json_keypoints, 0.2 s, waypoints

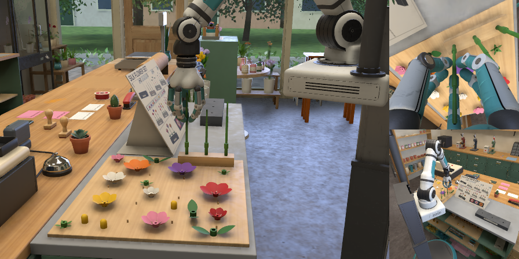R 410 352 159, 0 0 -100, -60 80 0, 20, tips 0 -18 146, 17 -5 147, 11 14 147, -11 14 146, -18 -6 147. Base. Camera -220 1408 484, 47 -83 -29, -87 -50 1
{"arm": {"points": [409.9, 351.8, 278.9, 421.5, 335.6, 158.9, 397.6, 367.5, 158.9], "thumb": [0.0, -18.1, 146.2], "index": [17.5, -5.5, 146.6], "middle": [10.6, 14.4, 146.7], "ring": [-10.7, 14.3, 146.3], "little": [-17.5, -5.5, 146.6]}, "base": [0.0, 0.0, 0.000]}

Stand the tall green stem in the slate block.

{"arm": {"points": [409.0, 351.2, 261.8, 421.0, 335.2, 141.8, 397.0, 367.2, 141.8], "thumb": [0.0, -18.2, 146.2], "index": [17.8, -5.5, 146.8], "middle": [10.8, 14.7, 146.8], "ring": [-10.9, 14.6, 146.4], "little": [-17.9, -5.5, 146.8]}, "base": [-0.1, 0.0, 0.000]}
